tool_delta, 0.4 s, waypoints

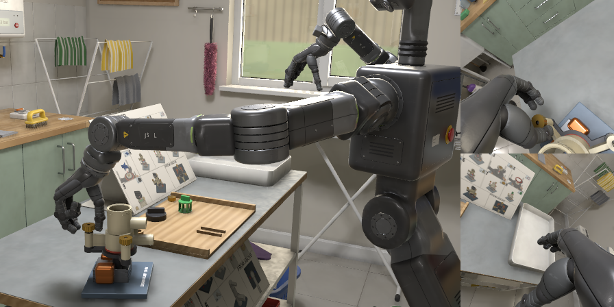R 236 169 1680, 0 100 0, -79 0 61, 96, tips 15 -12 123, 21 106 124, 4 106 125, -13 107 122, -28 104 102. L -288 414 1043, 14 99 0, 96 -14 -24, 36, tips 19 -19 125, 24 -71 125, 6 -70 125, -10 -41 66, -22 -40 59. Base. Camera 539, 1 23 97, 100 -4 0

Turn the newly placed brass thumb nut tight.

R500500500 L495502500500500500497t496497499i500500500m500500500r500500499l501500499 B500500500
